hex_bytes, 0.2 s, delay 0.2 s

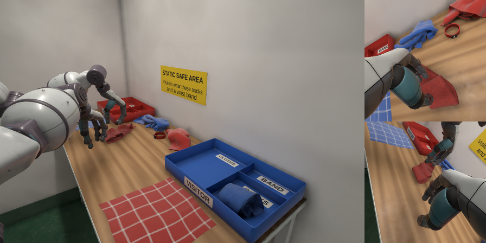R -369 381 755, 0 100 1, 17 -1 99, 42, tips 21 26 153, 30 89 155, 6 89 155. L -365 383 996, -20 96 -21, -65 -29 -71, 45, tips 21 -26 153, 30 -91 154, 6 -91 155. Base. Camera 477, 0 36 93, 100 -1 0

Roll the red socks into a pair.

800800800800800800A498008008008008008008008008007F78858389147FF8309FC800800800800800800800800800800800800
